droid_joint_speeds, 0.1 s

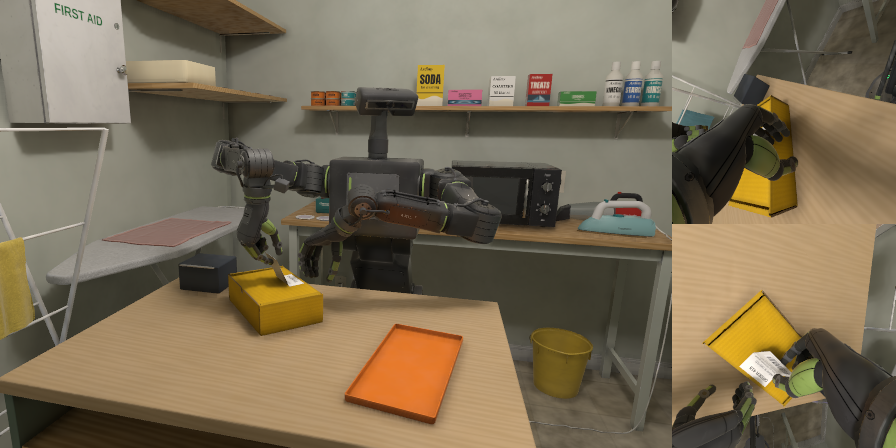R joints 110 32 -104 77 107 -94 79, 505 -159 141, -54 32 -78, 62 -48 -62, 5, tips 15 33 125, 15 63 126, 6 44 74, -10 40 66, -22 40 59. L joints 81 20 -76 91 103 -69 -52, 437 -59 80, 15 -8 -98, 44 90 -1, 34, tips 15 -22 124, 22 -72 126, 4 -71 125, -13 -72 122, -28 -73 109. Torso joints 365. Base. Camera 1465 253 445, -94 -25 -21, -26 96 1

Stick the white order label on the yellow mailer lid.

[0.21, 0.58, 0.06, 0.69, 0.02, -0.16, 0.14, 0.97, 0.000, 0.000, 0.000, 0.000, 0.000, 0.000, 0.000, 0.000, 0.000, 0.000, 0.000, 0.000, 0.000, 0.000, 0.000, -0.01, -0.01, 0.00, -0.04, 0.00, 0.00, -0.03, 0.64, 0.000, 0.000, 0.000, 0.000, 0.000, 0.000, 0.000, 0.000, 0.000, 0.000, 0.000, 0.000, 0.000, 0.000, 0.000, 0.000, 0.000, 0.000, 0.00]
